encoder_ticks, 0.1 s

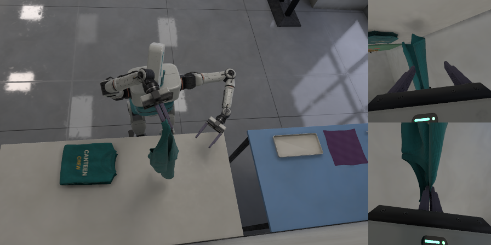R joints 153 10 -89 49 85 -68 -138, 555 -57 1616, 98 18 -12, -17 98 9, 4. L joints 130 97 -136 121 -12 27 93, 472 232 1080, 60 -79 -9, 80 60 0, 96. Torso joints 328. Base. Camera 969 -224 2587, -39 22 -90, 26 96 12
3784,2161,1031,2602,3012,1275,477,4,3522,3156,497,3426,1911,2355,3101,96,328,0,0,2048

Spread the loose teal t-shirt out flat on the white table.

3795,2104,1057,2474,2987,1317,413,0,3522,3155,497,3426,1912,2354,3101,96,328,0,0,2048
